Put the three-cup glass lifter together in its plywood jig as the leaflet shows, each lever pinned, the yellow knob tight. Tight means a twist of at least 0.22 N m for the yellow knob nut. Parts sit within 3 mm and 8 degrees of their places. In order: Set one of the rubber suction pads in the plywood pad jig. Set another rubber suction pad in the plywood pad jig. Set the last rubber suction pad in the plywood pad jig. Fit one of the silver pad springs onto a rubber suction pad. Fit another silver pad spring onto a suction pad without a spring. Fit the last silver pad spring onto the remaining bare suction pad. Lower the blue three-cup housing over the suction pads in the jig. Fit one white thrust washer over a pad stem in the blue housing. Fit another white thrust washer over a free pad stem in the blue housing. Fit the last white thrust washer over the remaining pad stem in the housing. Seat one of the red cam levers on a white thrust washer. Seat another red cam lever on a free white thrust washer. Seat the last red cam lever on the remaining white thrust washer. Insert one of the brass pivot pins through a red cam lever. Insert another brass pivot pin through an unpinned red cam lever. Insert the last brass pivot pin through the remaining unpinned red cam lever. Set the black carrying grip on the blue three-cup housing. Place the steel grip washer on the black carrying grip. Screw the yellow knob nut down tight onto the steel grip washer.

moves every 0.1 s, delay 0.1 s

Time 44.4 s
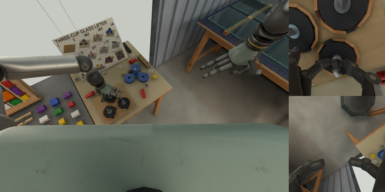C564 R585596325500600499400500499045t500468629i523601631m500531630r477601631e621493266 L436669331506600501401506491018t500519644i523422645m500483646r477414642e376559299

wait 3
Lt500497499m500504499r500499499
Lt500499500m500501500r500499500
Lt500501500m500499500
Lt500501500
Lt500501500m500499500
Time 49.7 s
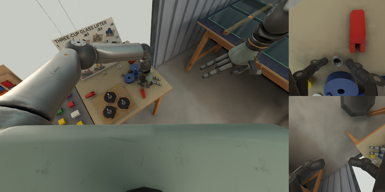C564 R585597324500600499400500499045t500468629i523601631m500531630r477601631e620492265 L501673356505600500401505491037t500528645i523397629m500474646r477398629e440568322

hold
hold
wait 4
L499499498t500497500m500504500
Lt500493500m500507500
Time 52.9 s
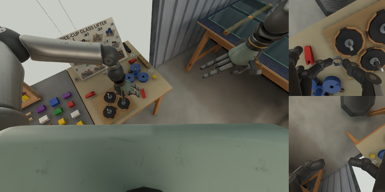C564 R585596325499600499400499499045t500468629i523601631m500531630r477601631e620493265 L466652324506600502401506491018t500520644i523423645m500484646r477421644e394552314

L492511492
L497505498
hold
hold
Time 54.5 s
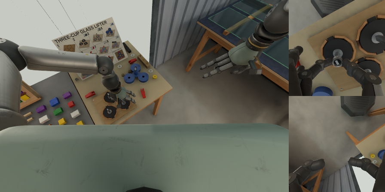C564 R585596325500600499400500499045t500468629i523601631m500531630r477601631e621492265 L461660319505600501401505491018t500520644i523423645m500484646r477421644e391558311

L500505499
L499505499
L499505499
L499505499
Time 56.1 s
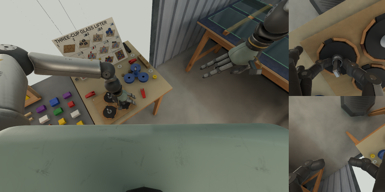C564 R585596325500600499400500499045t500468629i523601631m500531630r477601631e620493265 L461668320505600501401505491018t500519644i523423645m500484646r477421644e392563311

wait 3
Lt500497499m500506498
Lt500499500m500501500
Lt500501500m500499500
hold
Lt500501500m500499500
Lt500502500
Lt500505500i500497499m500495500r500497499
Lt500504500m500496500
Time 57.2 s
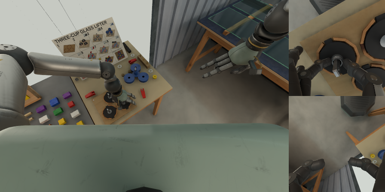C564 R585596325500600499400500499045t500468629i523601631m500531630r477601631e620492265 L461669320505600501401505491022t500522644i523423645m500482646r477421644e392563311

Lt500502500i500490495m500496500r500491495
Lt500501500i500487492r500486492
L500496499i500486492m500498500r500487492
L500488499t500501500i500489493r500488491
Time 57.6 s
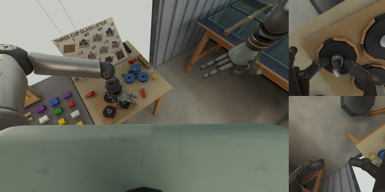C564 R585596325500600499400500499045t500468629i523601631m500531630r477601631e620492265 L461669320505600501401505491029t500524645i523414641m500477646r477412640e392563311

L499480499i500492494r500491493
L498474500i500492494r500493494
L491474504500501500500t500503500m500497500
L477480511500503500500i500496497
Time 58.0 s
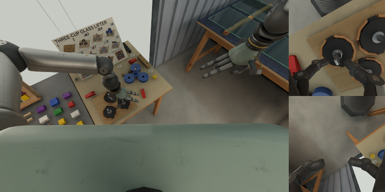C564 R585596325500600499400500499045t500468629i523601631m500531630r477601631e620492265 L461659320505600501401505491031t500525645i523400631m500476646r477399630e391559311

L463486517500505500500r500499499
L456490521500507500500e472485480
L453492522499507500500e475486480
L452493523499507500500e479488481
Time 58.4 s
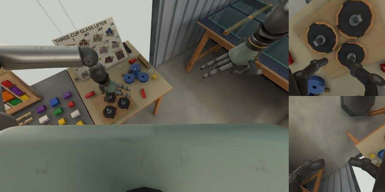C564 R585596325500600499400500499045t500468629i523601631m500531630r477601631e621492265 L445654328505600501400505499036t500528645i523398630m500473646r477398629e380552304

L454495522500507500500
L453497523501507500500
L453498523500507500500
L453498523500507500500
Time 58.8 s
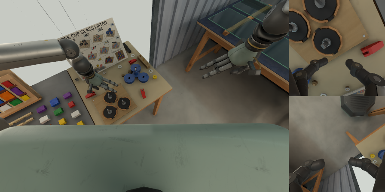C564 R585597325500600499400500499045t500468629i523601631m500531630r477601631e621493266 L424653339506600499401506510037t500528645i523398629m500473646r477398629e371549296

L454499522500507500500
L453500523501507501500
L453500523501508501500e501495502
L454500522500507500500
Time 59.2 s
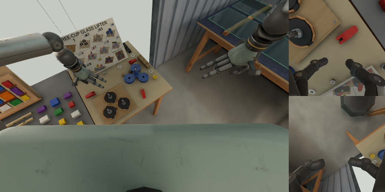C564 R586597325500600499400500499045t500468629i523601631m500531630r477601631e621493266 L404653349506600499402506521037t500528645i523398629m500473646r477398629e369548292

L454501523500507500500
L455505522500507501500
L455509522501507501500
L455512522501507501500
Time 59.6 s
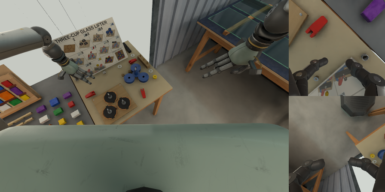C564 R585596325500600499400500499045t500468629i523601631m500531630r477601631e621493265 L384654360506600498405506531037t500528645i523398629m500473646r477398629e371547295

L458514520500507501500
L465516517500505500500
L474517513501504501500
L486517506
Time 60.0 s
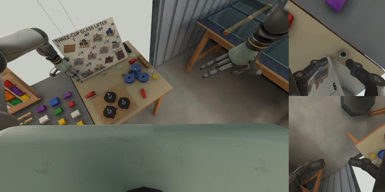C564 R586596325500600499400500499045t500468629i523601631m500531630r477601631e621493265 L368660368506600497408507539037t500528645i523398629m500473646r477398629e382554305

L495514501
L499507499
L500501499501500500500
L501499498
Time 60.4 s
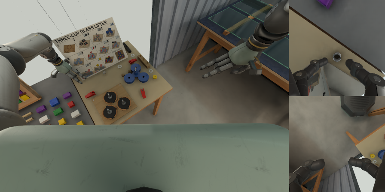C564 R585596324500600499400500499045t500468629i523601631m500531630r477601631e621493265 L364667370505600497409506541037t500528645i523398629m500473646r477398629e388561308

hold
hold
hold
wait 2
L501498497
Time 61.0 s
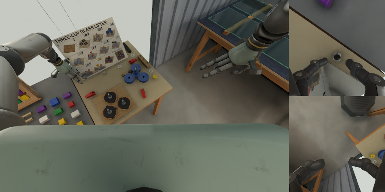C564 R585596324500600499400500499045t500468629i523601631m500531630r477601631e621493265 L364667370505600498409506541037t500528645i523398629m500473646r477398629e387560308

hold
hold
hold
L501500499
L501502499
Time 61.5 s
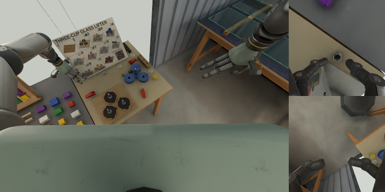C564 R586596325500600499400500499045t500468629i523601631m500531630r477601631e621493265 L364666370505600498409506541037t500528645i523398629m500473646r477398629e387560308

L502504499
L502504499
L502504500
L501504499
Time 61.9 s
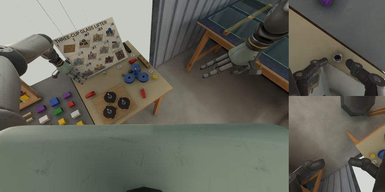C564 R585596325500600499400500499045t500468629i523601631m500531630r477601631e621493265 L365668370505600498409506541037t500528645i523398629m500473646r477398629e389562308

L501504499
L501503498
L501504498
L500504497
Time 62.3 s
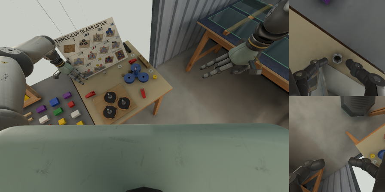C564 R585596324500600499400500499045t500468629i523601631m500531630r477601631e621493265 L365670370505600498409506541037t500528645i523398629m500473646r477398629e391564309

L501504498
L501503498e504504502
L501503498
L500503498
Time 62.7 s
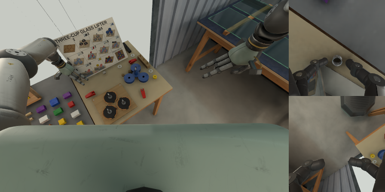C564 R585596324500600499400500499045t500468629i523601631m500531630r477601631e621493265 L365673370505600498409506541037t500528645i523398629m500473646r477398629e392566310

L500503498
L501502498
L501498498t500501501
hold
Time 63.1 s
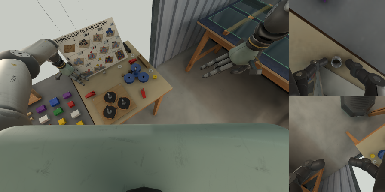C564 R585596325500600499400500499045t500468629i523601631m500531630r477601631e621493265 L364674371505600498409505541036t500527644i523398629m500473646r477398629e393567310

L501499498
hold
hold
hold
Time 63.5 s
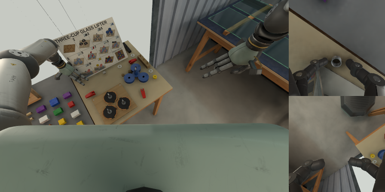C564 R585596325500600499400500499045t500468629i523601631m500531630r477601631e621492265 L365674371505600498409505541037t500528645i523398629m500473646r477398629e393567310

Lt500497500m500502501
Lt500494500m500504501
L502499498m500505500
Lt500497499m500504499
Lt500494498i500503502m500509497r500503503
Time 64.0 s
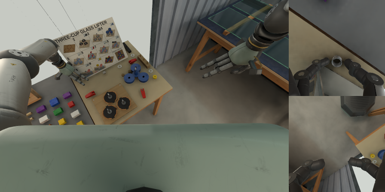C564 R585596325500600499400500499045t500468629i523601631m500531630r477601631e621492265 L365674371505600498409505541029t500524645i523398629m500477647r477398629e393567310

Lt500493498i500506505m500510497r500506505
Lt500495499i500506505m500507498r500506505
Lt500495499i500506505m500505499r500506505
Lt500496499i500506505r500506505
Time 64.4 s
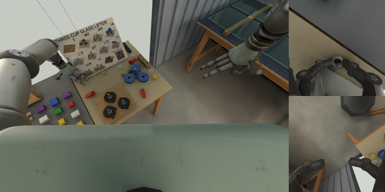C564 R585596324500600499400500499045t500468629i523601631m500531630r477601631e621493265 L365674371505600498409506541019t500520644i523403634m500483645r477403634e393567310

Lt500495499i500507505m500506499r500507505
L501496497i500507504m500507498r500507504
L502490496500501501500i500504503r500506504
L506487492t500495499i500505503m500508498r500507504
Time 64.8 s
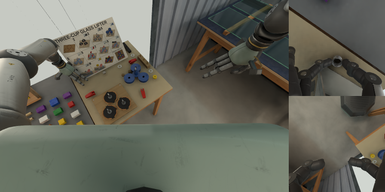C564 R585596324500600499400500499045t500468629i523601631m500531630r477601631e621492265 L365673370505600498409505541018t500519644i523412640m500483645r477411640e393566310

L514488484500500500500i500505503r500507504
L524490476i500502501r500505502
L532490469i500502501r500504502e465487472
L538489466
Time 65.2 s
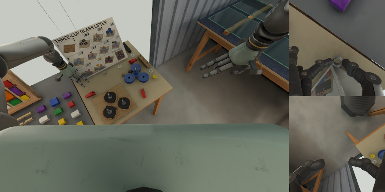C564 R586596324500600499400500499045t500468629i523601631m500531630r477601631e621493265 L373668363504600498409505542018t500519644i523415642m500484646r477418643e380557302

L539489465t500494498i500502501m500508497r500504502
L540490465
L541490464
L540490464i500502501r500501500
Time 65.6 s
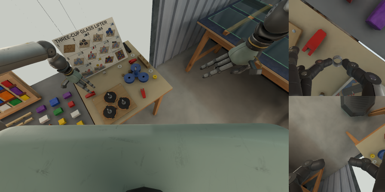C564 R586596325500600499400500499045t500468629i523601631m500531630r477601631e621493265 L389664348504600498409504542018t500519644i523417643m500484646r477422645e368554290

L539490464
L539490463
L538490465
L539490465
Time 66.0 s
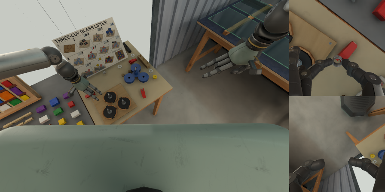C564 R586596325500600499400500499045t500468629i523601631m500531630r477601631e621493265 L404660335504600498409504542018t500519644i523418644m500484646r477423645e363553283

L539491465e502497504
L539491465e505495509
L538490465e507498511
L539490464e509501514
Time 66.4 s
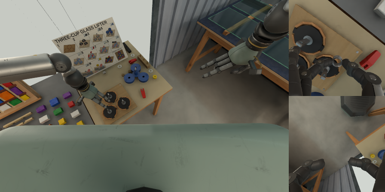C564 R585596325500600499400500499045t500468629i523601631m500531630r477601631e621492266 L423656318504600498409505542018t500519644i523418644m500484646r477423645e363551284

L537490466
L531494471
L520504481
L510509490
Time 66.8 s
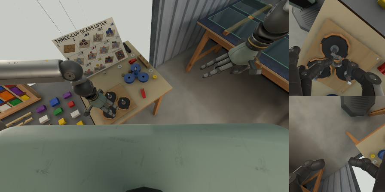C564 R585596325500600499400500499045t500468629i523601631m500531630r477601631e620492266 L437653304504600498409505542018t500519644i523418644m500484646r477423645e367553291

L503506496
hold
hold
hold
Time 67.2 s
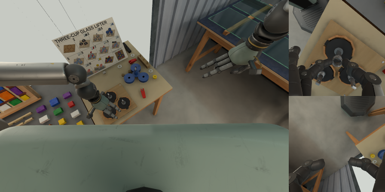C564 R585596325500600499400500499045t500468629i523601631m500531630r477601631e621492265 L439655303505600498409505542018t500519644i523418644m500484646r477423645e370555292

hold
hold
L499500500
hold
hold
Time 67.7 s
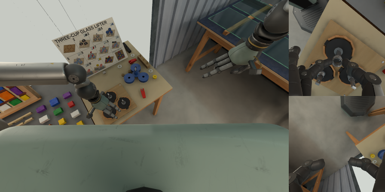C564 R585596325500600499400500499045t500468629i523601631m500531630r477601631e621493265 L439655303505600498409505542018t500519644i523418644m500484646r477423645e369555292

hold
L500500500
L501502501
L501504501
L500505501
L500505500
